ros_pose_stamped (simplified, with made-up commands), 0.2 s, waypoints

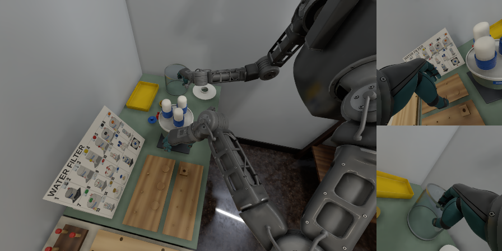R 552 -326 892, 26 -27 -92, 64 -66 38, 30, tips 15 25 124, 21 69 126, 4 69 125, -12 70 122. L 448 208 1034, 0 0 -100, -100 -9 0, 60, tips 15 -9 125, 21 -84 125, 4 -84 125, -12 -85 122. Base. Camera 374 519 1638, 8 -56 -82, -98 -19 3
right_pose: {position: {x: 0.5524, y: -0.3257, z: 0.8921}, orientation: {x: 0.909, y: 0.368, z: 0.072, w: 0.180}}
right_gripper: {position: 0.0298}
right_thumb: {thumb_x: 0.0151, thumb_y: 0.0245, thumb_z: 0.1242}
right_index: {index_x: 0.0209, index_y: 0.0692, index_z: 0.1256}
right_middle: {middle_x: 0.0041, middle_y: 0.0694, middle_z: 0.1251}
right_ring: {ring_x: -0.0124, ring_y: 0.0702, ring_z: 0.1218}
left_pose: {position: {x: 0.4483, y: 0.2079, z: 1.0339}, orientation: {x: 0.737, y: -0.676, z: 0.002, w: 0.001}}
left_gripper: {position: 0.0600}
left_thumb: {thumb_x: 0.0149, thumb_y: -0.0092, thumb_z: 0.1248}
left_index: {index_x: 0.0212, index_y: -0.0843, index_z: 0.1255}
left_middle: {middle_x: 0.0037, middle_y: -0.0840, middle_z: 0.1253}
left_ring: {ring_x: -0.0124, ring_y: -0.0848, ring_z: 0.1216}
base: {forward: 0.0000, left: 0.0000, turn_left: 0.000}

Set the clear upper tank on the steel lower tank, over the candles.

right_pose: {position: {x: 0.5523, y: -0.3258, z: 0.8923}, orientation: {x: 0.909, y: 0.368, z: 0.072, w: 0.180}}
right_gripper: {position: 0.0276}
right_thumb: {thumb_x: 0.0152, thumb_y: 0.0270, thumb_z: 0.1242}
right_index: {index_x: 0.0209, index_y: 0.0663, index_z: 0.1256}
right_middle: {middle_x: 0.0041, middle_y: 0.0669, middle_z: 0.1250}
right_ring: {ring_x: -0.0124, ring_y: 0.0677, ring_z: 0.1218}
left_gripper: {position: 0.0599}
left_thumb: {thumb_x: 0.0149, thumb_y: -0.0086, thumb_z: 0.1249}
left_index: {index_x: 0.0211, index_y: -0.0848, index_z: 0.1255}
left_middle: {middle_x: 0.0037, middle_y: -0.0849, middle_z: 0.1253}
left_ring: {ring_x: -0.0123, ring_y: -0.0846, ring_z: 0.1217}
base: {forward: 0.0001, left: 0.0000, turn_left: 0.000}
